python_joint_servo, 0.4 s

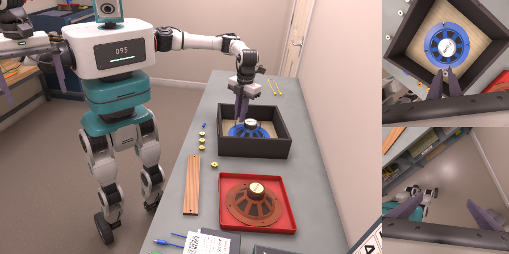R joints -2 119 36 116 -48 103 -139, 298 -326 360, 0 0 -100, 0 -100 0, 128. L joints 78 62 -73 97 -94 98 -49, 465 357 130, -1 0 -100, 99 11 -1, 15. Torso joints 401. Base. Camera 1122 -373 717, -67 49 -55, 58 82 2
right.servo_j([-0.026, 2.085, 0.632, 2.027, -0.830, 1.799, -2.417])
right.gripper.move(0.128)
left.servo_j([1.370, 1.088, -1.267, 1.700, -1.643, 1.712, -0.863])
left.gripper.move(0.015)
torso.move(0.401)
base.move(0.000, 0.000, 0.000)

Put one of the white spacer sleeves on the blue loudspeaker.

right.servo_j([-0.026, 2.085, 0.632, 2.024, -0.829, 1.800, -2.419])
left.servo_j([1.323, 1.026, -1.349, 1.641, -1.698, 1.587, -0.857])
left.gripper.move(0.012)
